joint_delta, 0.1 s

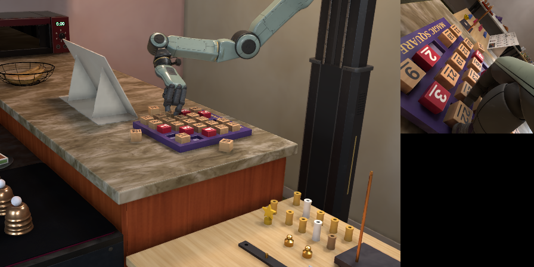R joints 27 38 58 42 -104 -111, 663 -140 53, 18 7 -98, 2 100 7, 19, tips 20 29 149, 20 80 150, 8 53 78, -13 50 69. Torso joints 805. Base. Camera 1674 1284 585, -59 -73 -33, -79 62 4

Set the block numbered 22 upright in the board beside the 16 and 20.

R500500500500500500501t500499500i500501500m500500500r500500501 B500500500
